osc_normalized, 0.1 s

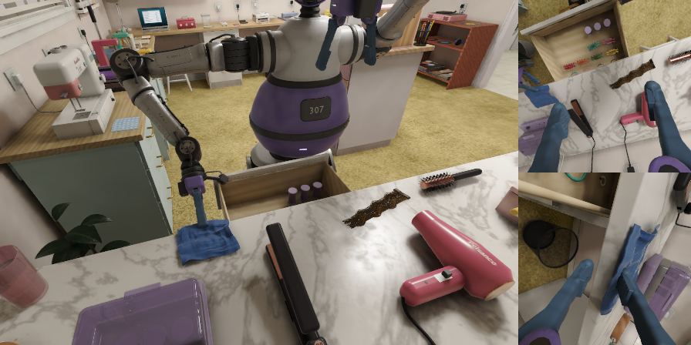R 481 -441 169, 80 4 -60, 60 3 80, 31. L 440 -72 537, 0 0 -100, 0 100 0, 100. Camera 971 -383 694, -78 16 -61, 23 97 -3

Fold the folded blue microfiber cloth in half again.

[0.000, 0.000, 0.000, 0.000, 0.000, 0.000, 0.38, 0.000, 0.000, 0.000, 0.000, 0.000, 0.000, -1.00]
